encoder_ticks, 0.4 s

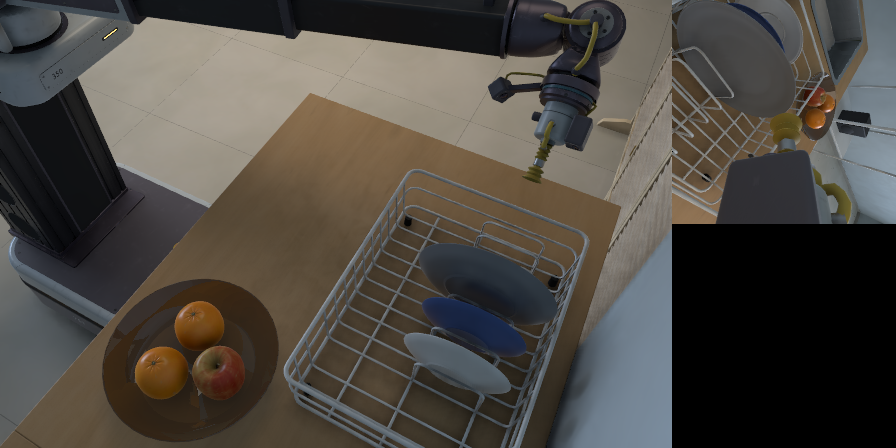R joints -6 97 269 283 -54 -98 7, 1070 -51 274, 1 -81 -59, -17 -58 80, 40. Torso joints 610. Camera 1085 -587 809, -29 53 -80, 88 48 0
1981,3153,269,283,1428,929,2131,40,610

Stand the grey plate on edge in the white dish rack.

done
